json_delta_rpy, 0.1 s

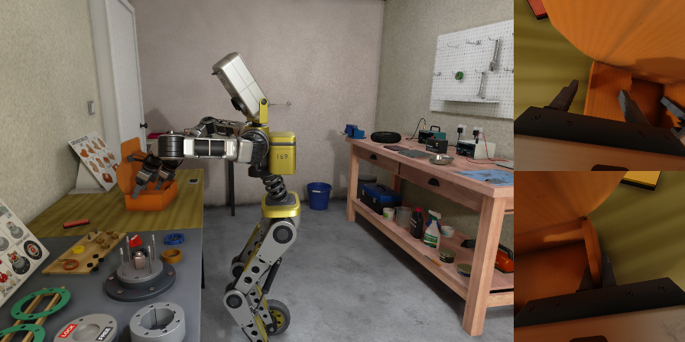R 541 -118 25, 50 0 -86, 0 -100 0, 9. L 539 104 84, 49 -12 -87, -5 -99 11, 74. Base. Camera -22 1437 514, 4 -97 -24, -100 -4 -1

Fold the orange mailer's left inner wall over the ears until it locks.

{"right": {"grip": 0.06}, "left": {"position": {"x": -0.3, "y": -0.4, "z": -8.1}, "rotation": {"roll": 2.3, "pitch": -0.1, "yaw": 1.0}, "grip": 0.53}}
